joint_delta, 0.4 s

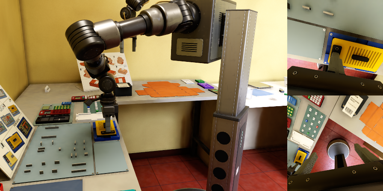R joints 128 -3 -133 95 -42 35 -173, 526 -43 335, 0 0 -100, 0 -100 0, 110. L joints 63 67 -104 123 -61 -29 5, 306 404 37, 1 0 -100, 72 -69 0, 0. Torso joints 832. Base. Camera -372 1175 476, 52 -81 -27, -84 -54 2

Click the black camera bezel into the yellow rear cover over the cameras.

R498496499493500504498500 L482493499476524498476500 B500500500
